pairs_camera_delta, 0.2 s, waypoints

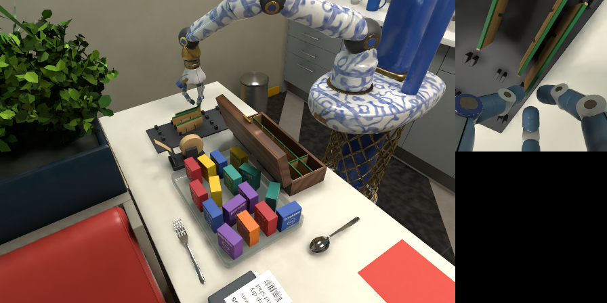R -126 -208 1149, 4 76 65, -52 -54 66, 15, tips 0 -16 147, 13 7 147, -13 7 146. Base. Camera 674, -4 -75 -66

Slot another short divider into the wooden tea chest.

position x=+0 y=+8 z=+7 rotation rx=+0.0 ry=-0.1 rz=+0.1 grip=+1 thumb thumb_x=+0 thumb_y=+0 thumb_z=+0 index index_x=+0 index_y=+0 index_z=+0 middle middle_x=-1 middle_y=+0 middle_z=+0 | base forward=+0 left=+0 turn_left=+0.0
